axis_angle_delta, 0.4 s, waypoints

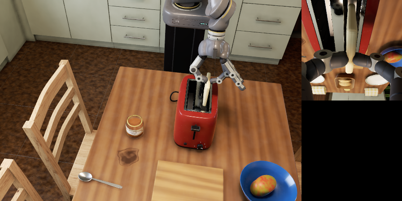R 570 131 1036, 30 0 -95, 0 100 0, 5, tips 0 -17 157, 30 121 161, 0 11 160, -30 121 161. Camera 1473 51 1849, -68 -11 -72, -16 99 0

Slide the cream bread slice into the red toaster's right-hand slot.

position: 0.0 -0.1 -3.6; gripper: 0.3; thumb: 0.0 0.0 -0.1; index: 0.0 0.2 -0.2; middle: 0.0 -0.1 -0.1; ring: 0.0 0.2 -0.2
